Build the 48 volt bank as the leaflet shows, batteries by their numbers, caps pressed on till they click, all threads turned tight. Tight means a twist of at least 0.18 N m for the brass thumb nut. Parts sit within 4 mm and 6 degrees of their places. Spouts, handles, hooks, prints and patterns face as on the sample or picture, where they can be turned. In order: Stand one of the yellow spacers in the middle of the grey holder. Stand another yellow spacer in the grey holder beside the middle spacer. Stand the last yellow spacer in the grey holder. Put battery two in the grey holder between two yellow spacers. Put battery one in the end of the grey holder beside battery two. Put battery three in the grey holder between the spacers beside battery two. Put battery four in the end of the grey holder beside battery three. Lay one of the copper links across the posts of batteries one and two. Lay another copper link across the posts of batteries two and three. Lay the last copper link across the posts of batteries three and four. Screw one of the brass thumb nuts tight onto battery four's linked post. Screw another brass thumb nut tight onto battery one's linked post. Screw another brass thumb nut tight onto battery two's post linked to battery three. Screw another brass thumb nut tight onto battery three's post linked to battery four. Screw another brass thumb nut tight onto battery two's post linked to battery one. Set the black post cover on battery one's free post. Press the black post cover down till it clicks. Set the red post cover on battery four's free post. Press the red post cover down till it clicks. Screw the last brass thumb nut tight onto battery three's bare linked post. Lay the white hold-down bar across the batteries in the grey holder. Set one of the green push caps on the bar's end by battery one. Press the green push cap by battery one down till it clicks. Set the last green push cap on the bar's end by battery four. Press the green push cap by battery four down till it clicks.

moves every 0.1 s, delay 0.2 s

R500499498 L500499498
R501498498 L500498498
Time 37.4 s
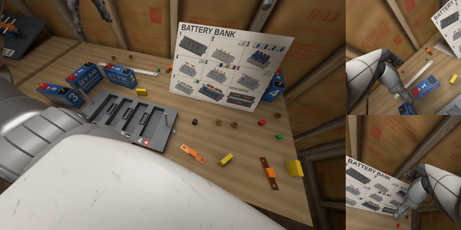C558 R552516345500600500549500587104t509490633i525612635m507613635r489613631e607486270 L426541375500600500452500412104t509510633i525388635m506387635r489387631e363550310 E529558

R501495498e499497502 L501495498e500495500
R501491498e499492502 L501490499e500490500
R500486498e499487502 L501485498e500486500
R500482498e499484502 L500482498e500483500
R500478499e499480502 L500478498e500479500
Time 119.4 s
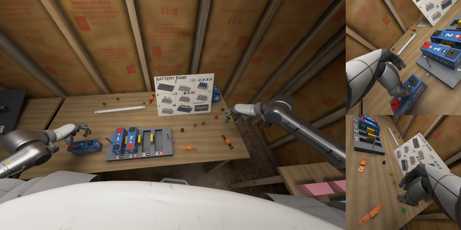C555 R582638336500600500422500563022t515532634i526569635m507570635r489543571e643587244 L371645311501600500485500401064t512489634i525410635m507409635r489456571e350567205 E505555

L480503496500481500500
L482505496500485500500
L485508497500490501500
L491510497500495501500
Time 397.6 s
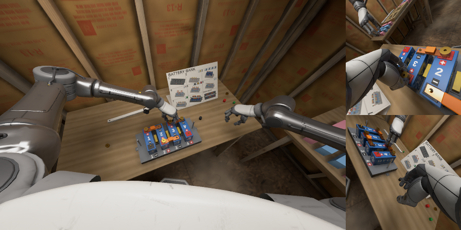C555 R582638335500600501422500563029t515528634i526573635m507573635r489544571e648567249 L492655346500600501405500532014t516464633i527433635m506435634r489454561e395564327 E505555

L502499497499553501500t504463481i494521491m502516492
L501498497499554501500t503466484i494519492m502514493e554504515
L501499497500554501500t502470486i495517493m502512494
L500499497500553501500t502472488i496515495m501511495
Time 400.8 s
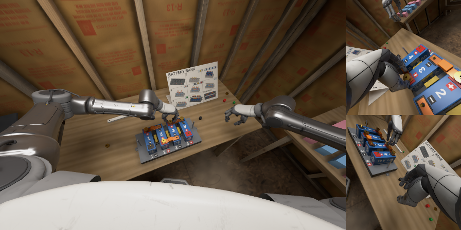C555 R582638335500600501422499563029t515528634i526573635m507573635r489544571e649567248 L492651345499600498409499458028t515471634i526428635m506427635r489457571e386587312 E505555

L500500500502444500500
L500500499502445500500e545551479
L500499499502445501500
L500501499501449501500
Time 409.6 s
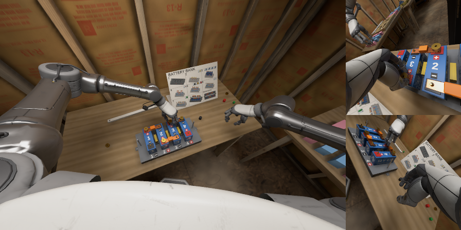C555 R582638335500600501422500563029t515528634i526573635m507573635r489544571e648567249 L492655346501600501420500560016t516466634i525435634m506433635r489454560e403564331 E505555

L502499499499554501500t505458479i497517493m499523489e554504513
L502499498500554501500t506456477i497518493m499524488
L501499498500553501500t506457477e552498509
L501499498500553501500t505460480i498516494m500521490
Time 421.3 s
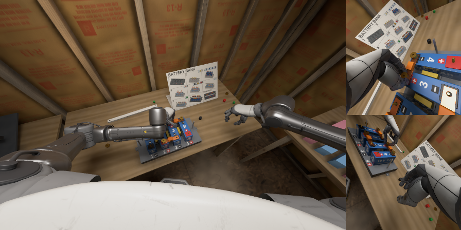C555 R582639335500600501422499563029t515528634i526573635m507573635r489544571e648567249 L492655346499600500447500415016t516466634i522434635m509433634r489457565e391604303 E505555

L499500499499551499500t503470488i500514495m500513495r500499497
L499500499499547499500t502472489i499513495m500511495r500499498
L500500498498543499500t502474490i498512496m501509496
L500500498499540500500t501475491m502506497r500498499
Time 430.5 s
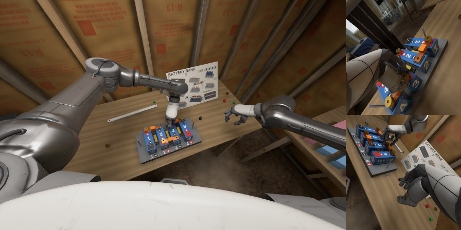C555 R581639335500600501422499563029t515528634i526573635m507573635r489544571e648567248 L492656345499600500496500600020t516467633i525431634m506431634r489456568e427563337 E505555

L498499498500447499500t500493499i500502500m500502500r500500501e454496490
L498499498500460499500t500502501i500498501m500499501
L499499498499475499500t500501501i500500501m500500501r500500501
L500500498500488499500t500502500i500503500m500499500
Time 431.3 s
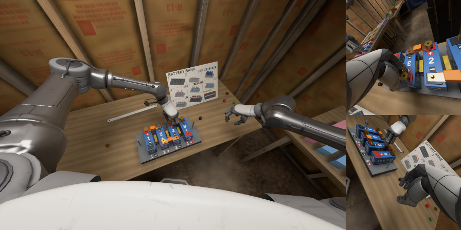C555 R582638335500600501422499563029t515528634i526573635m507573635r489544571e648566248 L492656345500600500424500565022t515469634i526433636m507429635r489456571e407560333 E505555

Lt502479494i498509496m500509497r500500497
Lt501484496i499508497m500506498r500500497
L499499498500505500500t501483495i498510497m499506498r500500497
L499499498500520500500t501480493i498511496m499508497r500500497e519507505
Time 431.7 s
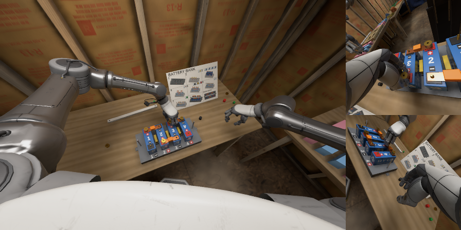C555 R582638335500600501422499563029t515528634i526573635m507573635r489544571e648566248 L492656345500600500424500565017t516466634i526433635m507432634r489456569e407561333 E505555

L499499498500535500500t502477492i498513496m500509496r500500497
L500499499500541500500t502477491r500500497e539507509
L500499498500542500500t502473489i498514495m500511495r500499497
L500499498500543500500t502470487i497515494m500513494r500499497
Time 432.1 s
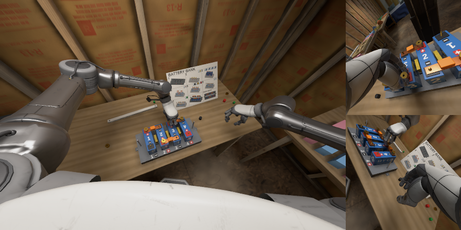C555 R582639335500600500422500563029t515528634i526573635m507573635r489544571e648567248 L492656345500600500456500590016t516465634i526434635m506432634r489456565e416563335 E505555

L500499498500538500500t503468486i497516493m500514493r500499497e538502506
L501499498500523501500t503469486
Lt502469486i498515494m500515493r499499499
Lt502470487i498512496r499498499
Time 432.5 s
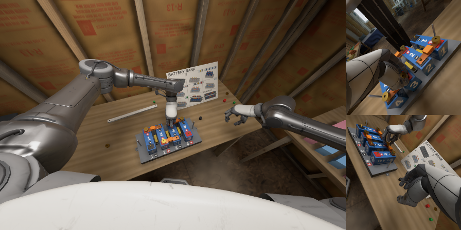C555 R582638335500600500422500563029t515528634i526573635m507573635r489544571e648566248 L491656345500600500502500600014t516464633i525436634m506431634r489455561e428563337 E505555

Lt502470487
Lt502470487m500517493
Lt502470486
Lt502470486
Lt502470486m500517492
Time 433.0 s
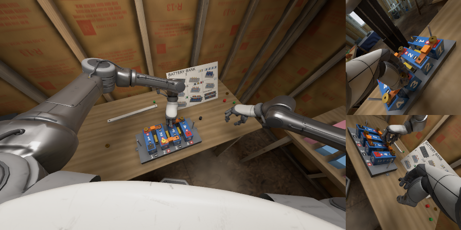C555 R582638335500600500422500563029t515528634i526573635m507573635r489544571e649566248 L491656346500600500503500600014t516464633i526437634m506431634r488453560e429563337 E505555

L502499497500508500500t501470486
L502499497500528499500t501470487
L502499497500540499500t501470487e532499502
L503498496500529500500t501470487i497510496
Lt501469486
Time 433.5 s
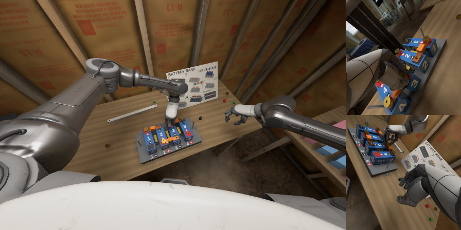C555 R582638335500600500422500563029t515528634i526573635m507573635r489544571e649566248 L491656346501600499527500596013t516464633i526438634m506431634r488453560e432564337 E505555

Lt501469487
L501499495500502500500t501469487
Lt501469487
Lt501469486
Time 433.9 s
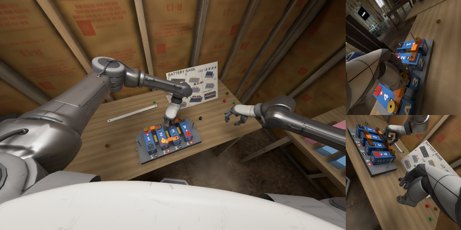C555 R582639334500600500422500563029t515528634i526573635m507573635r489544571e648566248 L491656346500600499542501591015t516464633i525437634m506431634r488453560e437563337 E505555

Lt501469486
Lt500469486
Lt500479492i499507497m500512495
Lt500495499i500502500m500503499
Lt500501500i500499500m500499500
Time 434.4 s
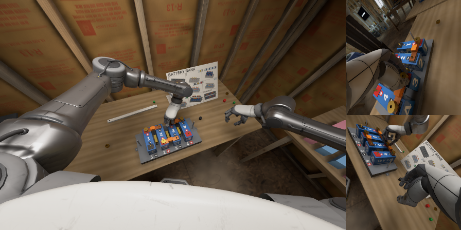C555 R582639334500600500422500563029t515528634i526573635m507573635r489544571e648566248 L491656346499600499542501591015t516465633i525437634m506431634r488453560e437563337 E505555

hold
L500499497t500499499i499499499m500498500
Lt500499499m500498500
Lt500501499i499498500m500496500
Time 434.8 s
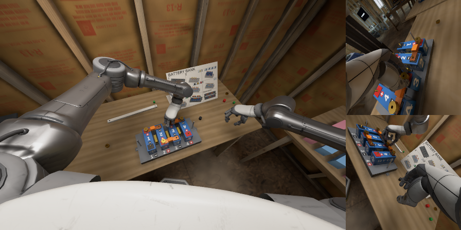C555 R581639335500600501422499563029t515528634i526573635m507573635r489544571e648567248 L492656345500600499543501590020t516468634i526434635m506430634r488453560e437563338 E505555

Li499498500m500498500
L499499498501498500500m500499500
L499499499501490500500i500499500m500502500
L499499499500480500500i501499500m501500500r501503511
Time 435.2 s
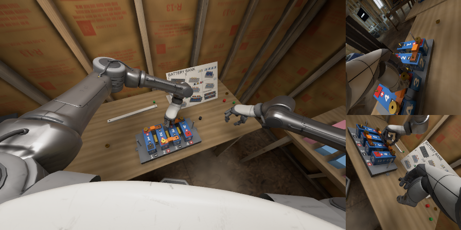C555 R581639335500600501422499563029t515528634i526573635m507573635r489544571e648567248 L492656345500600500542501591024t515470633i525431635m506427634r488453560e437563338 E505555

L498500499500467499500t500491498i500502499m501504499r501503509
L498500499500458499500t501482495i499508498m500507497r500501504e469503497
L497499499500454499500t502478494i499510498m500509497r500500497
L498499498500453499500t501481495e461499494
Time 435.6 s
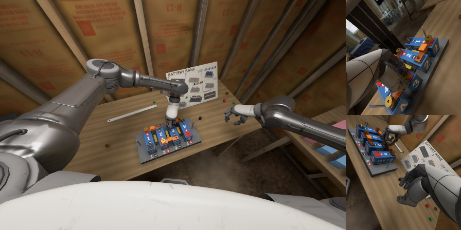C555 R581639335500600501422499563029t515528634i526573635m507573635r489544571e648567248 L492656345500600500509500600022t516468633i525432634m507429634r489456569e431564337 E505555

L499499498500452499500t500488497i499506499m500504500r500499497
L500499498500455499500t500493498i499503499m500502500r500499497
L500498498500465499500t500496499i499501499m499500500e472495493
L501498499500477499500t500491498i499504499m500504499r500499498
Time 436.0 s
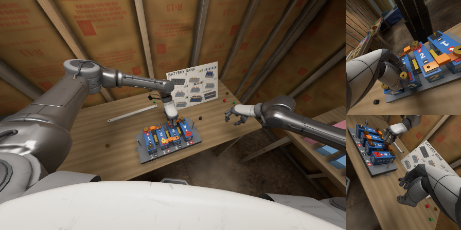C555 R582638335500600501422499563029t515528634i526573635m507573635r489544571e649566248 L492656345499600500439500579018t516466633i526433635m507431634r489455564e412562334 E505555

L501499500500489499500t501480493i498509497m499509496
Lt502479492r500499499
Lt502476491i498510497m500509496r500500499
Lt502473490i498512496m500511496r500500499
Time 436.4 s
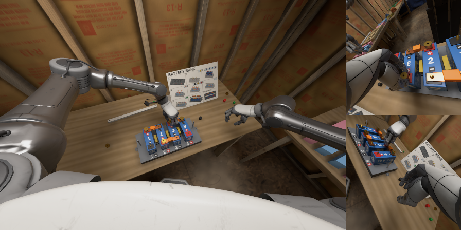C555 R582638335500600501422499563029t515528634i526573635m507573635r489544571e648567248 L492656345500600499424500565017t516466633i525434634m506432634r489454562e407561333 E505555

Lt503470488i498514495m500512495
Lt503470487m499513494
Lt503468486i497517494m499516494
L500500499500506500500t503468486
L500500499500524500500t503468486r500499499
L500500499501540500500t503467486i498516494e536509509
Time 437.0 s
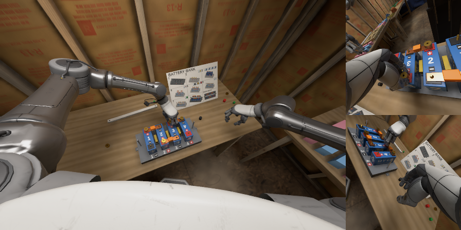C555 R582638335500600501422499563029t515528634i526573635m507573635r489544571e648567248 L492656345500600499424501565016t516465633i525435634m506432634r489454561e407561333 E505555

L501500499500548500500t503467486
L502499499500544500500t503467486e544504509
L503499499500528500500t503469486i498512495m501517492
Lt503468486i497514495
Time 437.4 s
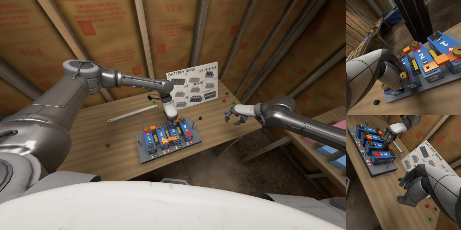C555 R582638335500600501422500563029t515528634i526573635m507573635r489544571e649567249 L491656346500600500467500595014t516464633i525437634m505431635r489453560e421564336 E505555

Lt502469486i496515494
Lt502468486m500515493
Lt502468486
Lt502468486i497516494
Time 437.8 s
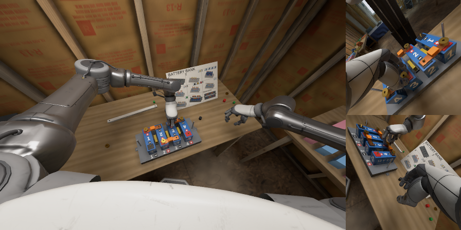C555 R581639335500600501422499563029t515528634i526573635m507573635r489544571e648566248 L491656345500600500482500598014t516464633i526435635m506432634r489453560e423563336 E505555

Lt502468486
Lt502468486
L500499498500508500500t502468486
L500499498500528500500t502468486
L500499498500540500500t502468486e534501503
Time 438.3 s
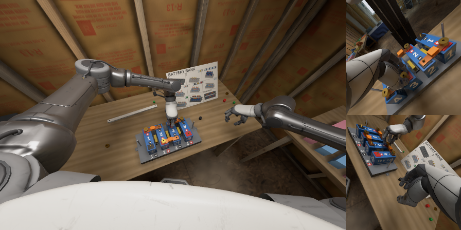C555 R582638335500600501422499563029t515528634i526573635m507573635r489544571e648566248 L492656345500600500482500598014t516464633i526435635m506432635r489453560e423563336 E505555

L500499498500529500500t502468486
L501499497500512500500t502468486
L501499497t502469486m500516492
Lt502469486i497514494
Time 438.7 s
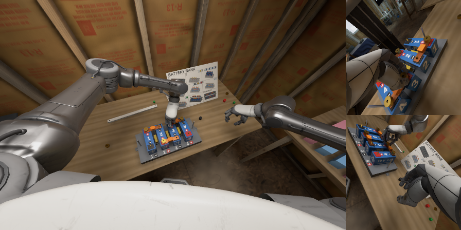C555 R581639335500600500422499563029t515528634i526573635m507573635r489544571e648567248 L491656346500600500521500598014t516464633i526436635m506432635r489453560e432564337 E505555

Lt502468486
Lt502469486
Lt502469486
Lt502469486
Lt501479492i498509497m499511495
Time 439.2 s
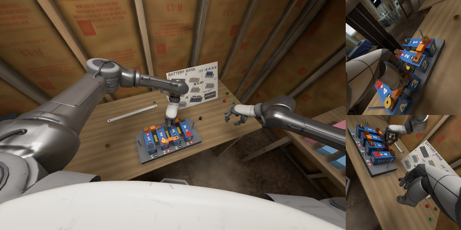C555 R582638335500600500422500563029t515528634i526573635m507573635r489544571e648567248 L491656346500600500521500598014t516464633i525437634m507431634r489453560e433564337 E505555

Lt500495498i500502499m500503499
Lt500501500i500499500m501500500
Lm501499500
L502499497499502500500t500500499i499499500
Lt500499500m500499500
Lt500501500i500498500m500496500
Lt500501500i500498499m500497500
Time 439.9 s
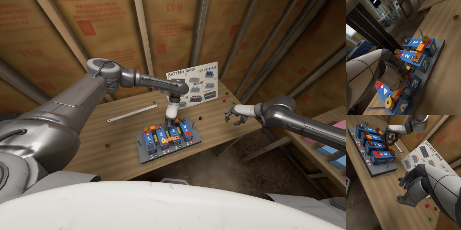C555 R582639335500600501422499563029t515528634i526573635m507573635r489544571e648567248 L492656345500600500522500598020t516468634i526434635m507430635r489453560e433564338 E505555

Lm500499500
Lt500500499m500502500
L498496499
L498488499
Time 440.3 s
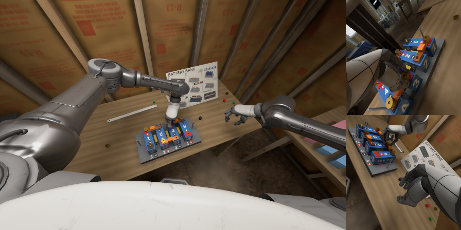C555 R581639335500600501422499563029t515528634i526573635m507573635r489544571e648567248 L492656345500600499523501597024t515470634i526431634m507427635r489453560e433564338 E505555

L498479499t500499500i500501500
L498475499e497484503
L499478498t500501501i500498501m500499500r500502505
L499487499i500497501r500503507
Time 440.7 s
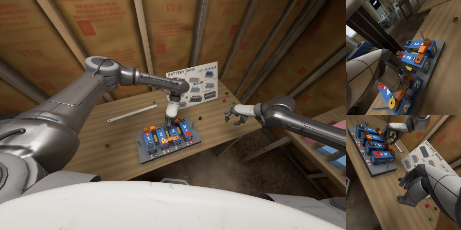C555 R581639335500600501422499563029t515528634i526573635m507573635r489544571e648567248 L492650345500600499523501597023t515469633i526432634m507429635r489453560e431559338 E505555

Lt500502501i500497501m500499501r500502508
Li500498501r500501506
Lr500501504
Li500499500
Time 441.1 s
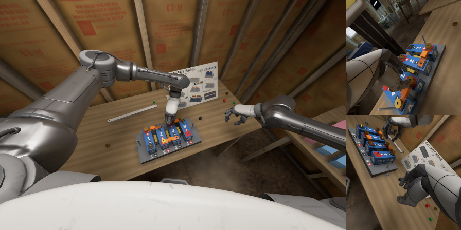C555 R581638335500600501422499563029t515528634i526573635m507573635r489544571e648567248 L492646345500600499523501597026t515471634i526429635m507428635r489456567e430557339 E505555

Lr500500501
Lr500500501
L500499498
hold
hold
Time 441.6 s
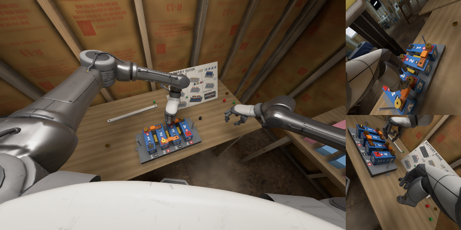C555 R581638335500600501422499563029t515528634i526573635m507573635r489544571e648567248 L492646345500600499523501597028t515472634i526428635m507428636r489456571e431557339 E505555

hold
B500499502
B501494510
B503486523
B505476539
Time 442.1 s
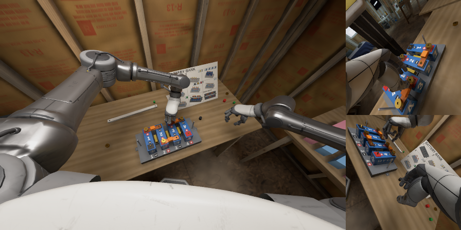C555 R582638335500600501422499563029t515528634i526573635m507573635r489544571e648567248 L492646345500600499523501597028t515472634i526428635m507428636r489457571e431557339 E505555

L501500500 B507468552
B509462563
B511458570
B511456574
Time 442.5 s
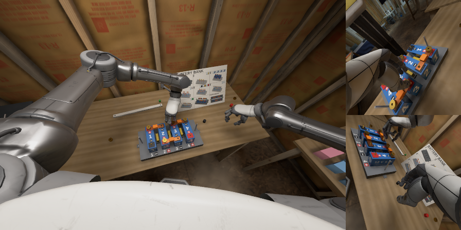C555 R582638335500600501422499563029t515528634i526573635m507573635r489544571e647567245 L492646345500600499523501597028t515472634i526428635m507428636r489457571e432557340 E505555

B511455576
B511456574
B511459568
B509465559
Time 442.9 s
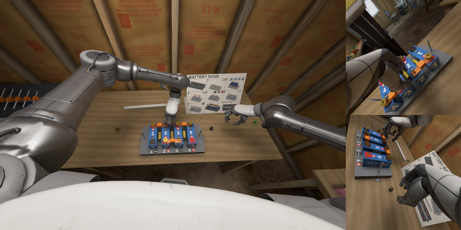C555 R581639335500600500422499563029t515528634i526573635m507573635r489544571e646567244 L492646345500600499523501597028t515472634i526428635m507428636r489457571e432557340 E505555

B507472547
B504480534
B502489519
hold
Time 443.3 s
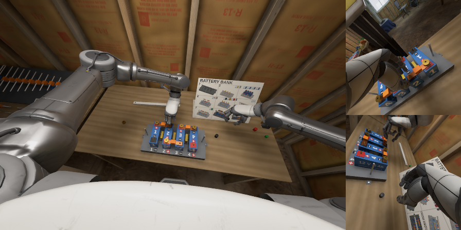C555 R581639335500600500422500563029t515528634i526573635m507573635r489544571e647567248 L491646345500600499523501597028t515472634i526428635m507428636r489457571e429557338 E505555

hold
hold
hold
hold
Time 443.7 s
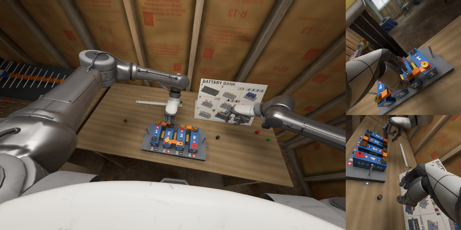C555 R581638335500600501422500563029t515528634i526573635m507573635r489544571e648567249 L492646345500600499523501597028t515472634i526428635m507428636r489457571e430557339 E505555

hold
hold
hold
hold
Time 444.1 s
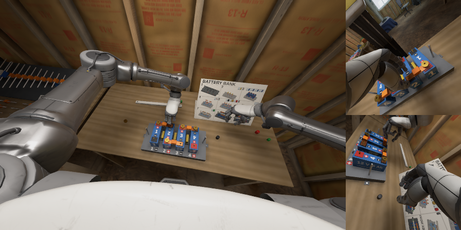C555 R581639335500600500422499563029t515528634i526573635m507573635r489544571e648567248 L492646345500600499523501597028t515472634i526428635m507428636r489457571e431557339 E505555

hold
L499490499
L499480499501500500500
L499475499
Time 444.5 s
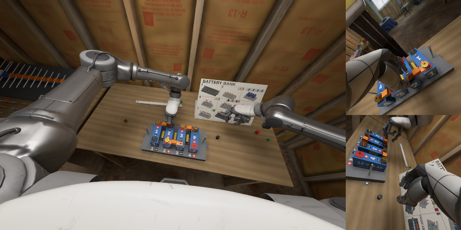C555 R581638335500600501422499563029t515528634i526573635m507573635r489544571e648567248 L492644345500600499523501597028t515471634i526428635m507428636r489457571e430556339 E505555

L499477498
L498486498
L499494499
hold
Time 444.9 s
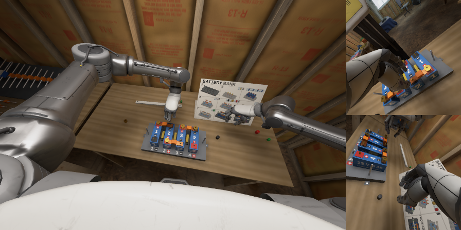C555 R581638335500600501422499563029t515528634i526573635m507573635r489544571e648567248 L492636345500600500523500597028t515471634i526428635m507428636r489457571e428551339 E505555

hold
L498500499
L495500501500498499500
L488500506500492498500
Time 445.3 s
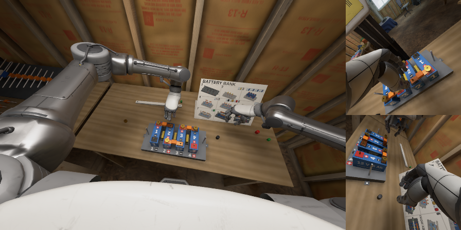C555 R581639335500600500422499563029t515528634i526573635m507573635r489544571e648567248 L492636345500600500523500597028t515471634i526428635m507428636r489457571e428551339 E505555

L476501513499484497500e470510494
L461503519498477496500e455516489
L444505524497471496500e442519482
L429505527498465497500e433518474
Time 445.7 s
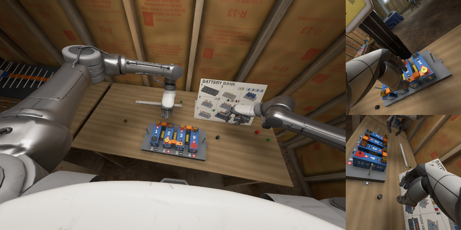C555 R581639335500600501422499563029t515528634i526573635m507573635r489544571e647567248 L485636349503600499508501600028t515471634i526428635m507428636r489457571e421553338 E505555

L415505527498461498500e429516466
L405503522498460500500e430512459
L400500516499462502500e435506455
L401497509500465504500e444499456
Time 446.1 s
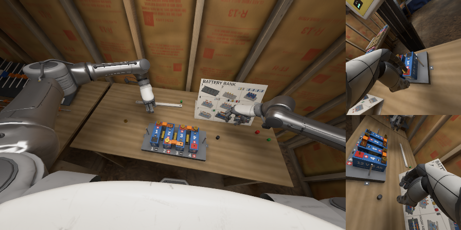C555 R582639335500600501422499563029t515528634i526573635m507573635r489544571e648567248 L450639361507600498451505587028t515471634i526428635m507428636r489457571e387561323 E505555

L411494503500470504500e455496459
L427493499500476504500e467495466
L448494497500483504500e479497477
L472496497500491503500
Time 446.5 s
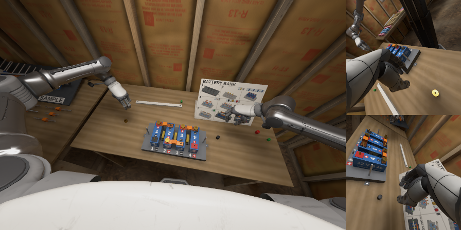C555 R582638335500600501422499563029t515528634i526573635m507573635r489544571e649567248 L417637364503600500420503560028t515472634i526428635m507428636r489457571e370560308 E505555

L491498498
hold
hold
hold
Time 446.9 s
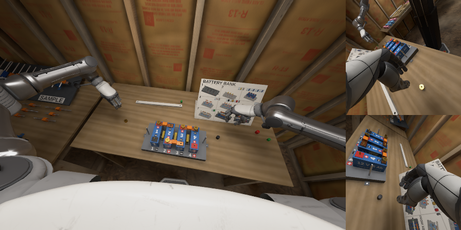C555 R582638335500600500422500563029t515528634i526573635m507573635r489544571e649567249 L405636364500600500414500550028t515472634i526428635m507428636r489457571e363558301 E505555

hold
hold
L501498499
hold
